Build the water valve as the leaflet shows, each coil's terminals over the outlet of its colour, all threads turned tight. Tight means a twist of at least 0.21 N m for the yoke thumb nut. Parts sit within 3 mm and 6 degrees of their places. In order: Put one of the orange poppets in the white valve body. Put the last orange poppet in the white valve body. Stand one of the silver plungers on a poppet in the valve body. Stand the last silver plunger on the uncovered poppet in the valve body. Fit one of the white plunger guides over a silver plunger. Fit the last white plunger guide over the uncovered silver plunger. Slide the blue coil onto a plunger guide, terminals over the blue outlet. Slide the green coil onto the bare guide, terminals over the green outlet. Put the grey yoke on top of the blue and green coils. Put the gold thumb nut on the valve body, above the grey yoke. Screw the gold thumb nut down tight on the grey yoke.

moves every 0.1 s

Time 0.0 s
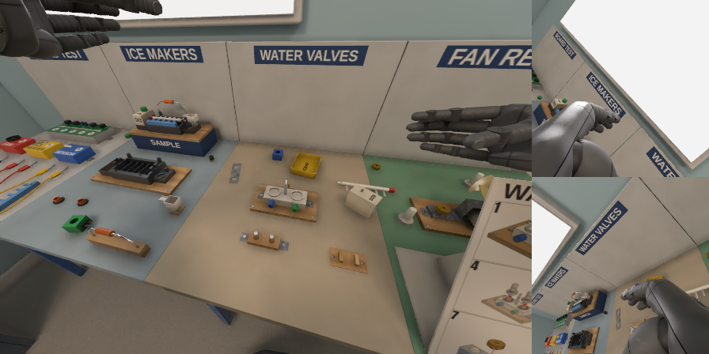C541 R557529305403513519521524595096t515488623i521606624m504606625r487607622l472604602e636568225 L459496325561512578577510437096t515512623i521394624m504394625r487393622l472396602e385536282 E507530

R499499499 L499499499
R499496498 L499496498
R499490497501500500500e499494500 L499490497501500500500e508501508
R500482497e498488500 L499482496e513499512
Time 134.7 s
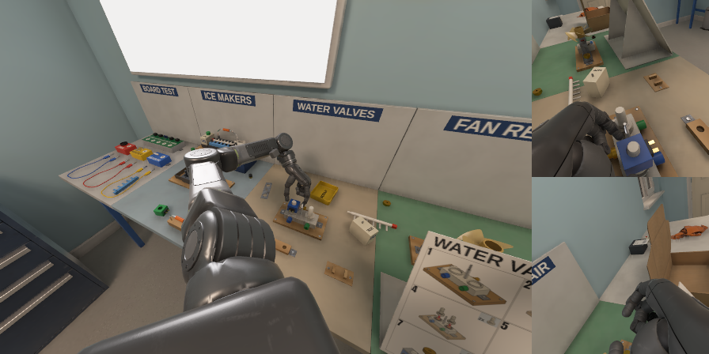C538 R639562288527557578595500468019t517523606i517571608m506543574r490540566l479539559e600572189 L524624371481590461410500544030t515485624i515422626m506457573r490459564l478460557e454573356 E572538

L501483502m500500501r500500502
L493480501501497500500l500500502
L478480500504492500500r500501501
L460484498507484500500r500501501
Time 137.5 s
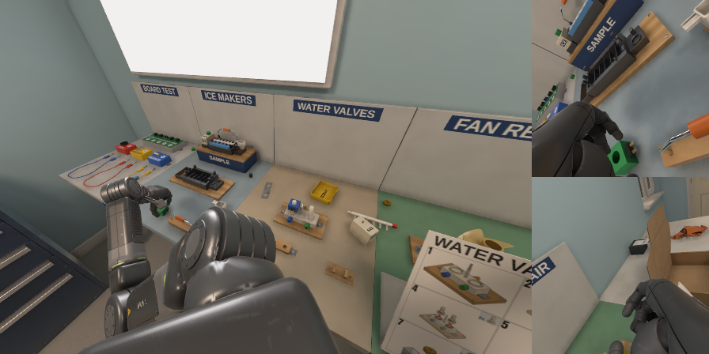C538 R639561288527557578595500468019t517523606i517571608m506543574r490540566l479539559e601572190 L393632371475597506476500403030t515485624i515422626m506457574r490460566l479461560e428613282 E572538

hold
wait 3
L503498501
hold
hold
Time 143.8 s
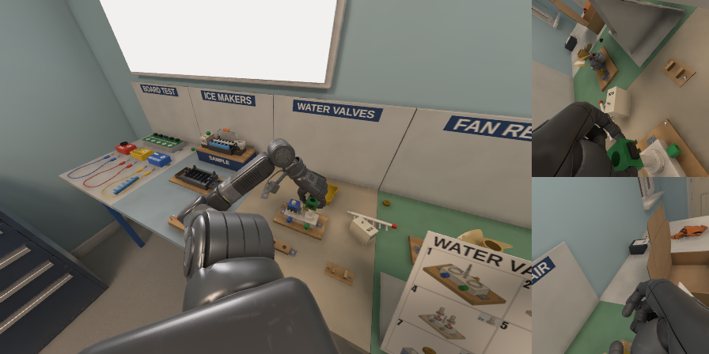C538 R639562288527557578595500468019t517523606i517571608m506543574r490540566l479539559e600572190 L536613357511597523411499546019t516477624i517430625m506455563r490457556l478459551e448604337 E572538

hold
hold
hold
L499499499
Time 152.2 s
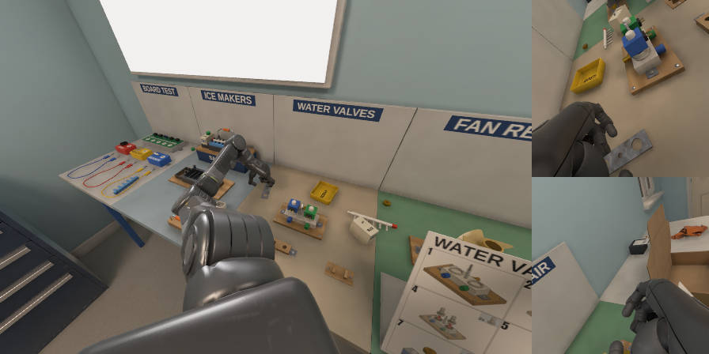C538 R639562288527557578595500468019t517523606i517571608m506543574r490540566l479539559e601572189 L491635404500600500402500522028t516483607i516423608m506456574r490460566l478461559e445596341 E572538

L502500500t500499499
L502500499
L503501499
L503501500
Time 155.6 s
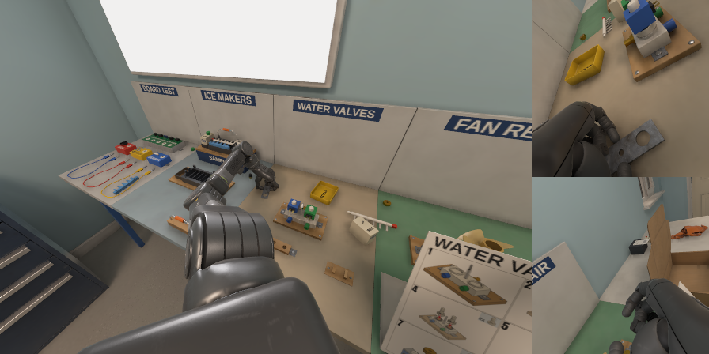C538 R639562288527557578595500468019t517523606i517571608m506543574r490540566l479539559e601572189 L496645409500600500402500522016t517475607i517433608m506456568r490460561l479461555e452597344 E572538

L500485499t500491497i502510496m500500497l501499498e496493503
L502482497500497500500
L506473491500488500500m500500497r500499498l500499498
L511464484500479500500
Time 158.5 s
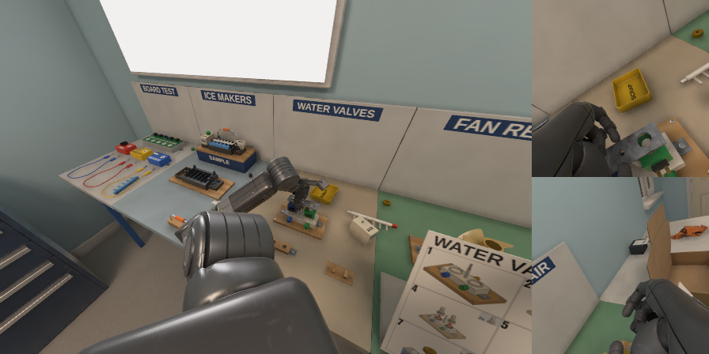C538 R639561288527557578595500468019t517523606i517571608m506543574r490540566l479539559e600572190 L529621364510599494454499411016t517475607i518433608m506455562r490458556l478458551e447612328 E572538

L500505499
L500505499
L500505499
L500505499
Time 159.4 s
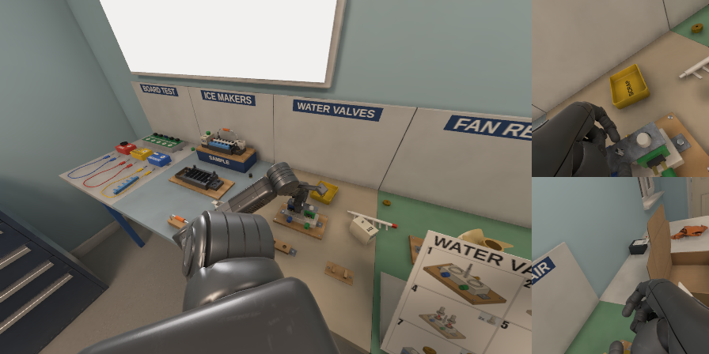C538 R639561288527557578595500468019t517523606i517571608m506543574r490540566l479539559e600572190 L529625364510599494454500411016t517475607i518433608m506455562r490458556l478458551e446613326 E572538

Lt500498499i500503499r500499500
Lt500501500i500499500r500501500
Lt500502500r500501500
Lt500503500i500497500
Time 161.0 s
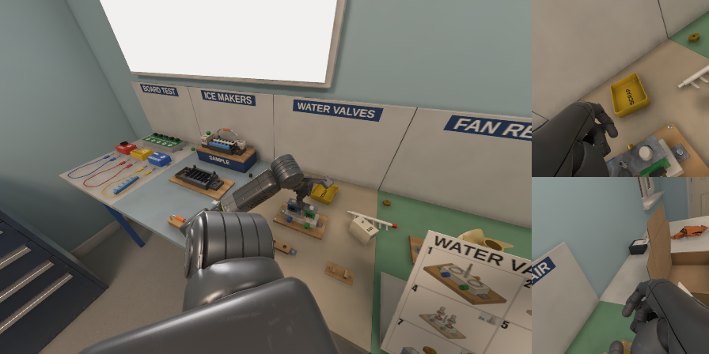C538 R639561288527557578595500468019t517523606i517571608m506543574r490540566l479539559e601572190 L535619365509599495452500412027t516482606i517425608m506456574r490460566l479461559e450611331 E572538

L555500504501509501500
L564500504502511502500
L568500504502511502500
L569500505502511501500
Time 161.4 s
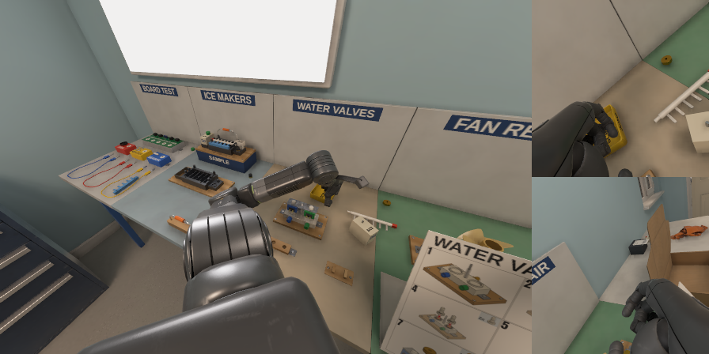C538 R639561288527557577595500467019t517523606i517571608m506543574r490540566l479539559e600572190 L557620367506600495441500419027t516482606i517425608m506456574r490460566l479461559e467603347 E572538

L568500505502511500500e559495513
L568500504502511500500e563502503
L569500503502512501500
L568501503503512501500
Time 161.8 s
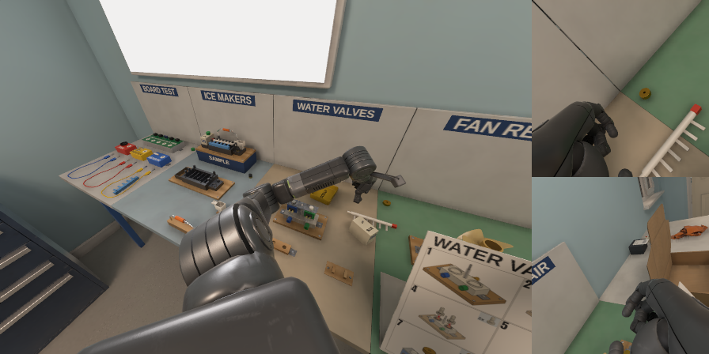C538 R639562288527557577595500467019t517523606i517571608m506543574r490540566l479539559e600572189 L588621370502600497427499431027t516482606i517425608m506456574r490460566l479461559e493602350 E572538

L566501503503511500500
L563501502502511500500
L554503501502510500500
L545506501502509500500
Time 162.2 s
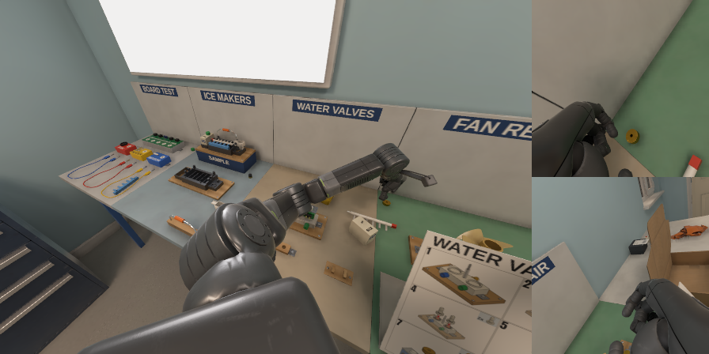C538 R638562288527557577595500467019t517523606i517571608m506543574r490540566l479539559e600572190 L612622372500600499418500443027t516482606i517425608m506456574r490460566l479461559e516599346 E572538

L531512500502506500500
L519514499
L509510498
hold
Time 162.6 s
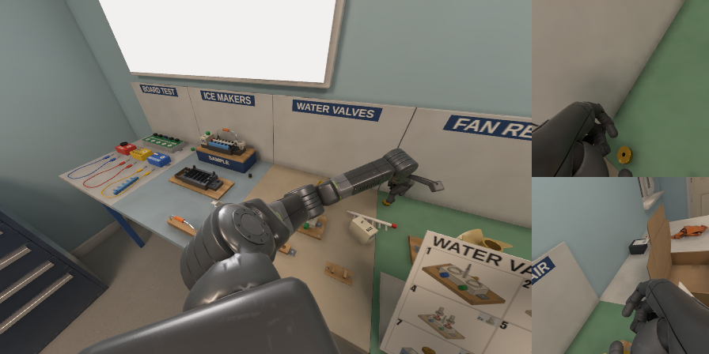C538 R638562288527557577595500468019t517523606i517571608m506543574r490540566l479539559e600572190 L619627373500600501416500446027t516482606i517425608m506456574r490460566l479461559e524598342 E572538

hold
hold
hold
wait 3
L499498498
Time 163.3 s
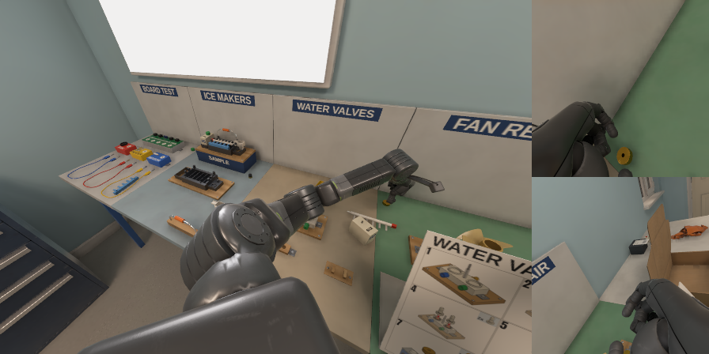C538 R638562288526557578595500468019t517523606i517571608m506543574r490540566l479539559e600572190 L619627372500600501416501446027t516482606i517425608m506456574r490460566l479461559e524598342 E572538

hold
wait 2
Lt500500502i500499502
Lt501504508i500493509m499499511
Lt502513515i502481516m499488533
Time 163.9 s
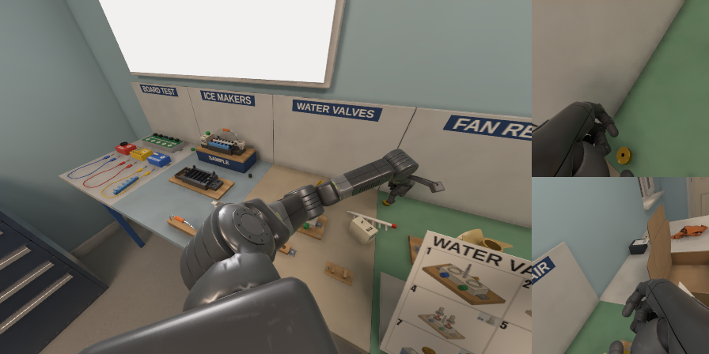C538 R638562288526557578595500468019t517523606i517571608m506543574r490540566l479539559e600572190 L619627372500600501416501446028t516483609i516423611m506457577r490460566l479461559e524598342 E572538

Lt498524515i504476514m499459547
Lt499525509i506479506m501445539
Lt501517502i504491501m501450518
Lt500507499i504496499
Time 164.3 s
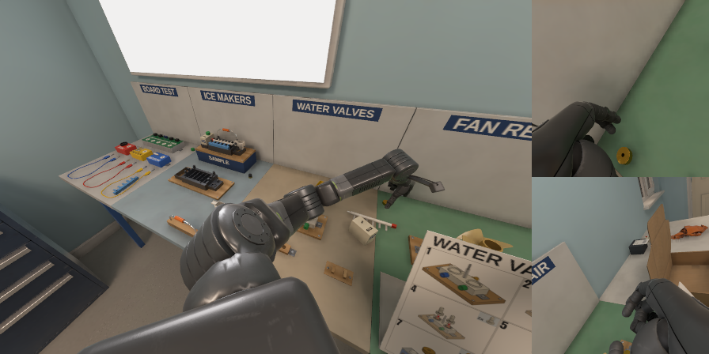C538 R638562288526557578595500468019t517523606i517571608m506543574r490540566l479539559e600572190 L619627372500600501416500446094t516510624i522396625m506405626r490460566l479461559e524598342 E572538

Lt499503499m501488499
hold
Lm500498500
Lt499496501i500498500m500501500
L499499500t500488502i500504500m500507500
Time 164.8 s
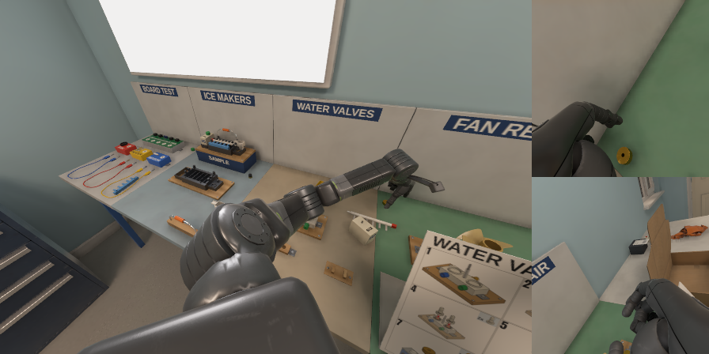C538 R638562288526557578595500468019t517523606i517571608m506543574r490540566l479539559e600572190 L619627372500600501416501446096t515512623i524398626m506394625r490460566l479461559e524598342 E572538

L500500500t500483502i500509500m500512500
L500500501t500486501i500511500m500512500
L501500501t500490500i500510500m500512500
L501500501t500491500i500510500m500512500
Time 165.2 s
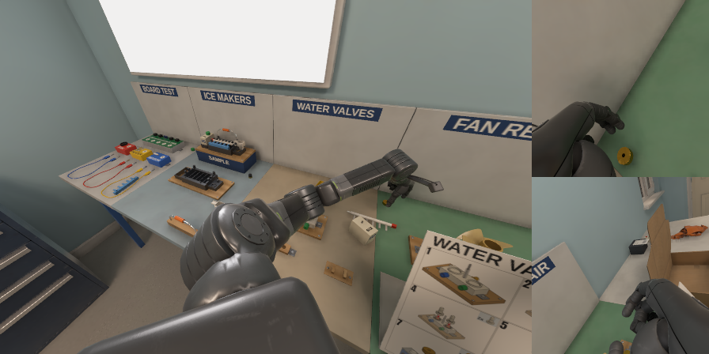C538 R638562288526557578595500468019t517523606i517571608m506543574r490540566l479539559e600572190 L620628373500600501416500446073t515496625i524408626m506406625r490460566l479461559e524598342 E572538

L500500501t500489500i500510500m500512500
L500500501t500489500i500510500m500512500
L500500501t500491500i500511500m500512500
L501500500t500501500i500501500m500501500
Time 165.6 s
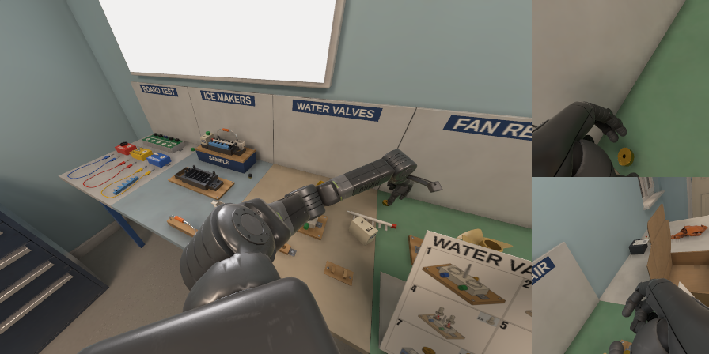C538 R638562288526557578595500468019t517523606i517571608m506543574r490540566l479539559e600572190 L620629374500600501416500446045t515482625i524422626m506423626r490460566l479461559e525598342 E572538

L501500501t500495499i500504499m500504499r500500499l500500499
L500500501t500498500i500504500m500503500r500500501l501500500
L500500501t500496500i500505500m500505500
L500500501t500496500i500503500m500502500r500499500
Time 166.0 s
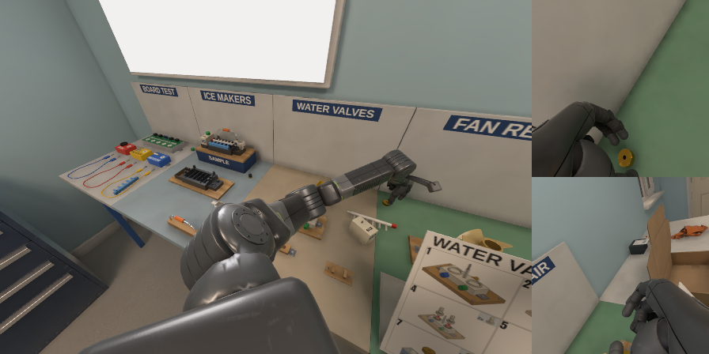C538 R638562288526557578595500468019t517523606i517571608m506543574r490540566l479539559e600572190 L620629375500600501416500446038t515480625i524427626m506427625r490460566l479461559e525597342 E572538

L501500501t500499500i500501500m500501500r500499500
L501500501r500500499
L500500501
L501505505499500500500
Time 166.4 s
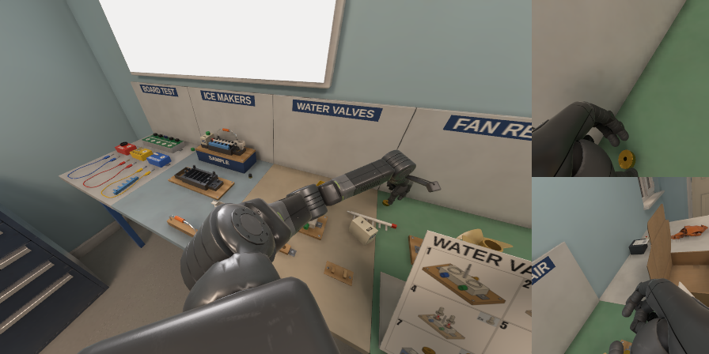C538 R638562288526557578595500468019t517523606i517571608m506543574r490540566l479539559e600572190 L621630376500600501416500446036t515478625i524428626m506428625r490460566l479461559e526597341 E572538

L502513511
L501518512
L498518509r500500501
L497514505
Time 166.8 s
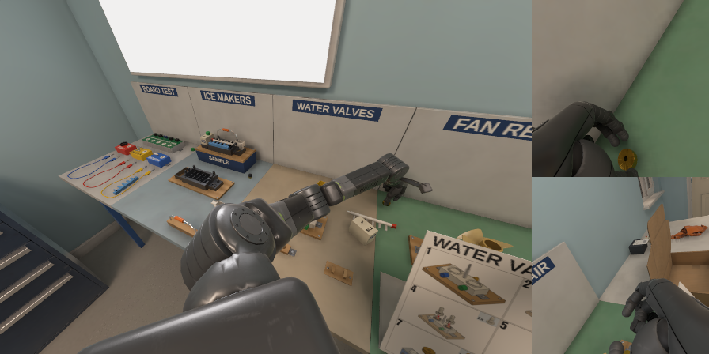C538 R638562288526557577595500468019t517523606i517571608m506543574r490540566l479539559e600572190 L621637380500600499416500446036t515479625i524428626m506428625r490460566l479461559e527597341 E572538

L496511503
L497507501
hold
hold
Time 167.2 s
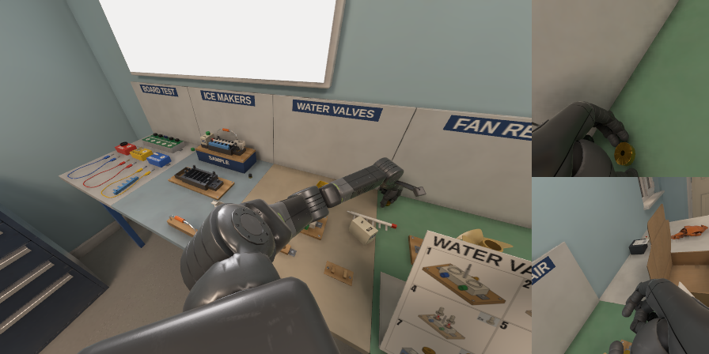C538 R638562288526557578595500468019t517523606i517571608m506543574r490540566l479539559e600572190 L621641381500600499416500446036t515479625i524428626m506428625r490460566l479461559e527598340 E572538

hold
Lt500495500i500505500m500504500
Lt500494500i500506500m500505500
Lt500494500i500506500m500505500
Lt500494500i500506500m500505500
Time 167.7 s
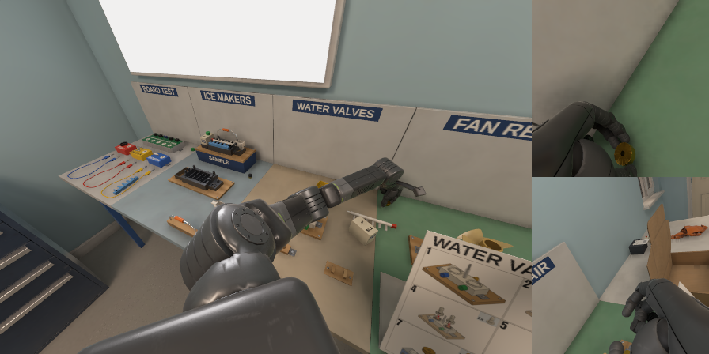C538 R638562288526557578595500468019t517523606i517571608m506543574r490540566l479539559e600572190 L621641381500600500416500446026t515473625i524434626m506432625r490460566l479461559e527598340 E572538

Lt500495500i500506500m500505500
Lt500500499i500502500m500505500
Lt500496499i500503499m500501500
Lt501487497i499506498m500504498r500500498l500500499
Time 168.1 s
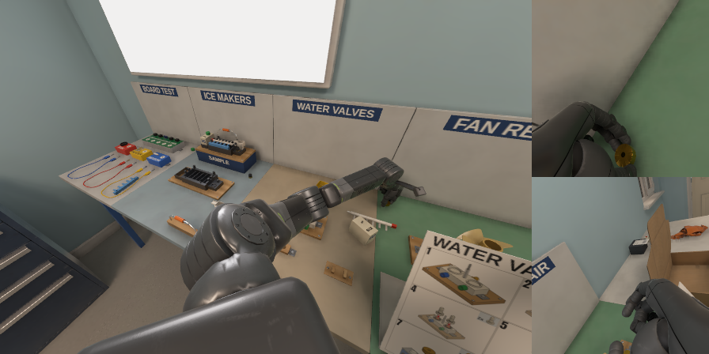C538 R638562288526557578595500468019t517523606i517571608m506543574r490540566l479539559e600572190 L621641381500600500416500446023t515474625i524436626m506436626r490460566l479461559e527598340 E572538

Lt502479494i499509497m500506497r500500497l500500497
Lt502477493i498511497m499509496
L499497499i498512496m499510496r500500497
L499494499r500500497l501500498
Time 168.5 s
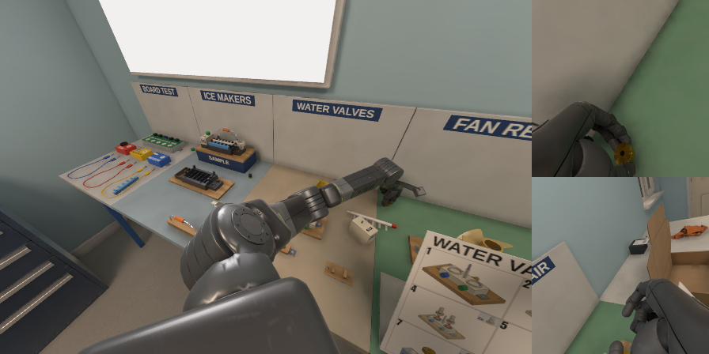C538 R638562288526557578595500468019t517523606i517571608m506543574r490540566l479539559e600572190 L621641381500600500416500446019t515470624i524436626m506436625r490460563l479461557e527598340 E572538

L500491499l501500498
L500487499r500500497l500500498
L495485498500498500500r500500497l500500498
L480485495500493500500
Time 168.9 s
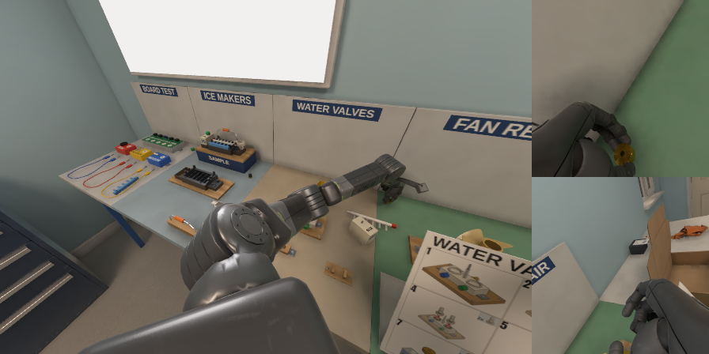C538 R638562288526557578595500468019t517523606i517571608m506543574r490540566l479539559e600572190 L620636381500600500417500445019t515471625i524437626m506436625r490460560l479461554e526597341 E572538

L464487492500489500500r500499497l500499498
L451485490500485500500
L443483488500482500500
L440482487500480501500r499499499l500499499
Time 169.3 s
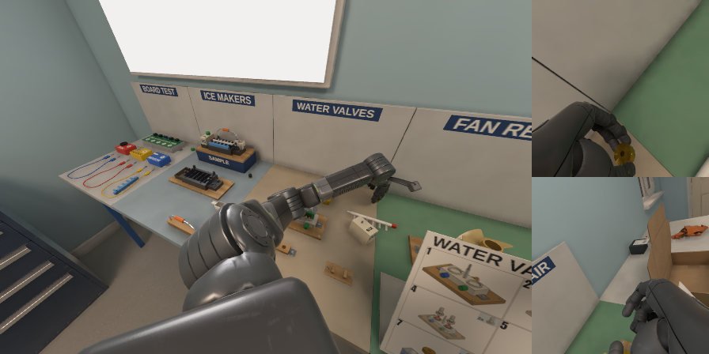C538 R638562288526557578595500468019t517523606i517571608m506543574r490540566l479539559e600572189 L602631378501600500430501429019t515471625i524437626m506436625r490459557l479460552e509603346 E572538

L440482487500480501500e456502510
L441482488500480501500
L440482488500480501500r500498499l500499499
L440482487499481501500
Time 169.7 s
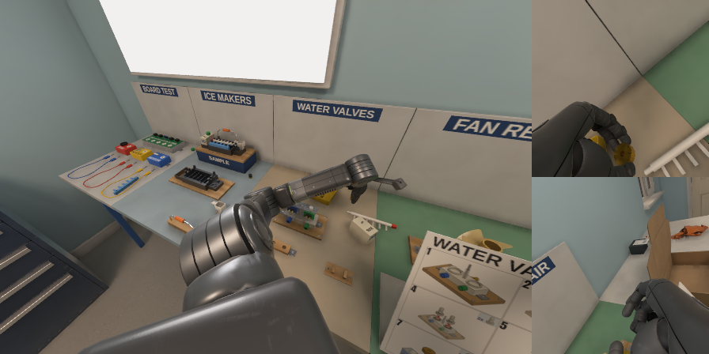C538 R639562288526557578595500468019t517523606i517571608m506543574r490540566l479539559e600572189 L578624373501600501453501412019t515471625i524437626m506436625r490458557l478459551e491604349 E572538

L439482487499481501500
L439482488499480501500
L440483488500480501500e463488505
L444484488500481501500e462477509
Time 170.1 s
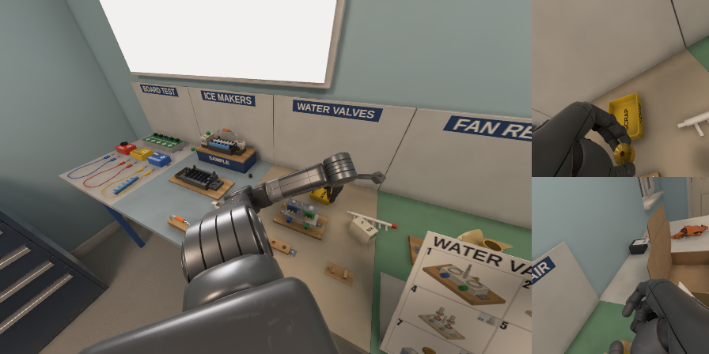C538 R639562288526557578595500468019t517523606i517571608m506543574r490540566l479539559e600572190 L553617368501600500479501402019t515471625i524437626m506436625r490457556l478458551e476602350 E572538

L448485489500482501500e459461514
L455488491499482501500e463452515
L463493492499485501500e470454511
L473499493500491501500e476473503
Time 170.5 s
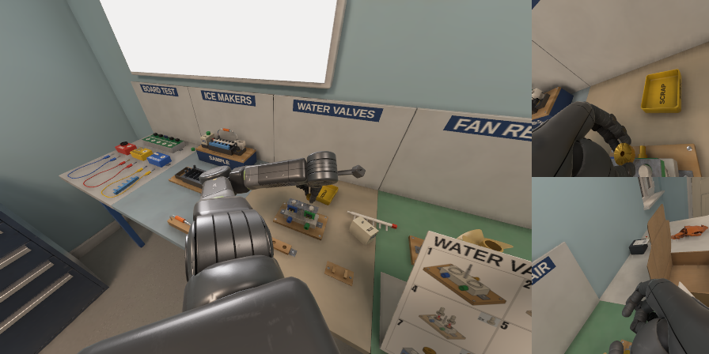C538 R639562288526557578595500468019t517523606i517571608m506543574r490540566l479539559e600572189 L534613364501600500503500400019t515471625i524437626m506436625r490457556l478458551e460586355 E572538

L482503495500497501500e482492496
L491502498e490499496
L497500499
hold
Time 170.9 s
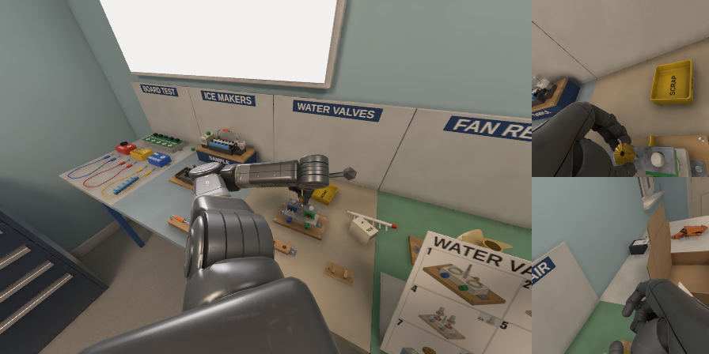C538 R639562288527557578595500468019t517523606i517571608m506543574r490540566l479539559e600572190 L529614363500600500506500400019t515471625i524437626m506436625r490457556l478458551e456583354 E572538

hold
hold
L500502500e500498500
L500505500499500500500e497494501
L500506500e497493501
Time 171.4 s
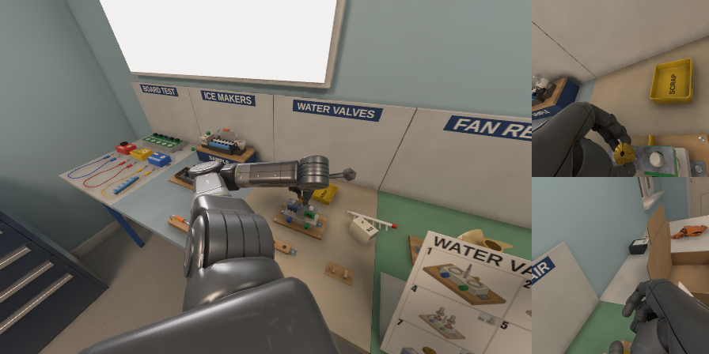C538 R639562288527557578595500468019t517523606i517571608m506543574r490540566l479539559e600572190 L529615363500600500506500400019t515471625i524437626m506436625r490457556l478458551e455582354 E572538

L501504499e498494501
L501504499e498494501
L500505499e498493501
L499505499e497493501
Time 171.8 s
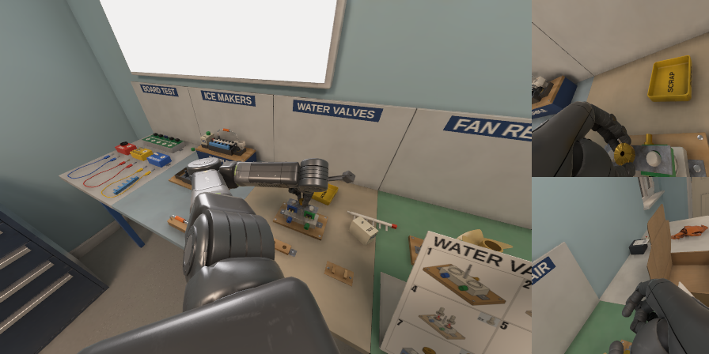C538 R639562288526557578595500468019t517523606i517571608m506543574r490540566l479539559e600572190 L530618364500600499506499400019t515471625i524437626m506436625r490457556l478458551e454579354 E572538

L500503498e499494501
L500501498
hold
hold
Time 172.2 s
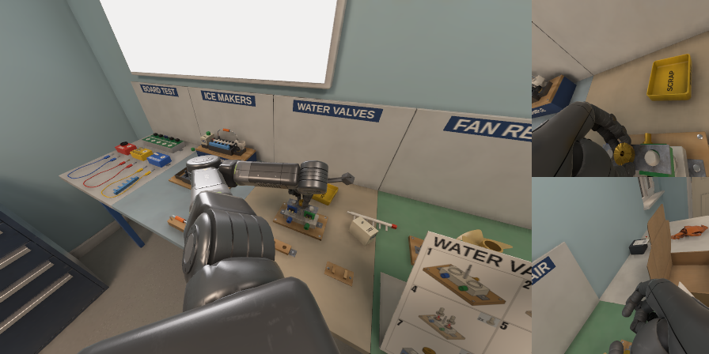C538 R639562288527557578595500468019t517523606i517571608m506543574r490540566l479539559e600572189 L530619364500600500506500400019t515471624i524437626m506436625r490457556l478458551e454578355 E572538

Lt504479493i497513496
hold
L500500498500504500500
L500500498500512500500
L500500498500522500500
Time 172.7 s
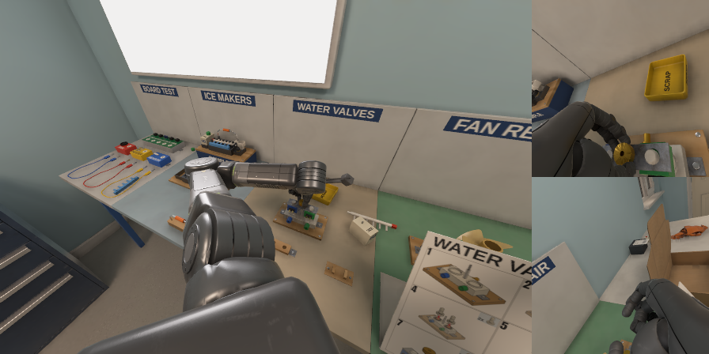C538 R639562288526557578595500468019t517523606i517571608m506543574r490540566l479539559e600572189 L530619364500600500498500400019t516470624i523436626m505436625r490457556l478458551e452580353 E572538

L500501498500531500500
L500500498500540500500t502478493e465519470
L500500498500548500500
L500501498500552500500
